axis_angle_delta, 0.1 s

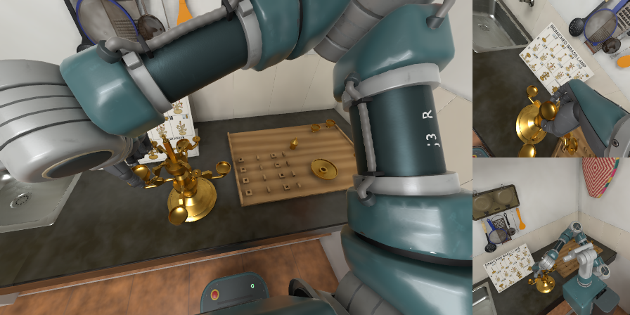R 352 159 268, 3 -1 -100, 94 34 2, 26, tips 14 18 124, 15 73 125, 7 45 62, -10 43 56, -22 42 51. Base. Head -10 50. Camera 129 -14 543, 63 -11 -77, -18 -98 0

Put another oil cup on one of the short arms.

position: 0.0 0.0 0.2; rotation: 0.64 0.77 -0.02 0.6; gripper: 2.8; thumb: 0.0 -0.1 0.0; index: 0.0 0.2 0.0; middle: 0.0 0.0 0.0; ring: 0.0 0.0 0.0; little: 0.0 0.0 0.0
base: 0.0 0.0 0.0
